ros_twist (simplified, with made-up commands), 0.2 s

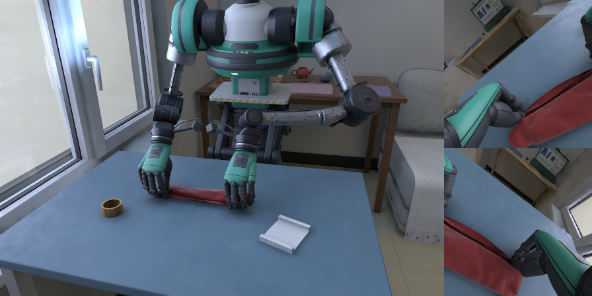R 480 -136 15, -1 5 -100, 100 0 -1, 0, tips 14 40 125, 20 50 126, 5 50 125, -13 47 122, -28 49 110. L 481 64 16, -1 -3 -100, -100 -1 1, 0, tips 15 -38 126, 21 -50 126, 5 -48 126, -13 -47 121, -28 -49 109. Base. Camera 1180 264 478, -88 -29 -39, -30 95 -3

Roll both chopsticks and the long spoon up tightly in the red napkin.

right_twist: {linear: {x: -0.006, y: 0.003, z: 0.042}, angular: {x: 0.00, y: 0.00, z: 0.00}}
right_gripper: {position: 0.000}
right_thumb: {thumb_x: 0.000, thumb_y: 0.000, thumb_z: 0.000}
right_index: {index_x: 0.000, index_y: 0.000, index_z: 0.000}
right_middle: {middle_x: 0.000, middle_y: 0.000, middle_z: 0.000}
right_ring: {ring_x: 0.000, ring_y: 0.000, ring_z: 0.000}
right_little: {little_x: 0.000, little_y: 0.000, little_z: 0.000}
left_twist: {linear: {x: -0.007, y: -0.002, z: 0.041}, angular: {x: 0.00, y: 0.00, z: 0.00}}
left_gripper: {position: 0.000}
left_thumb: {thumb_x: 0.000, thumb_y: 0.000, thumb_z: 0.000}
left_index: {index_x: 0.000, index_y: 0.000, index_z: 0.000}
left_middle: {middle_x: 0.000, middle_y: 0.000, middle_z: 0.000}
left_ring: {ring_x: 0.000, ring_y: 0.000, ring_z: 0.000}
left_little: {little_x: 0.000, little_y: 0.000, little_z: 0.000}
cmd_vel: {linear: {x: 0.000, y: 0.000}, angular: {z: 0.00}}
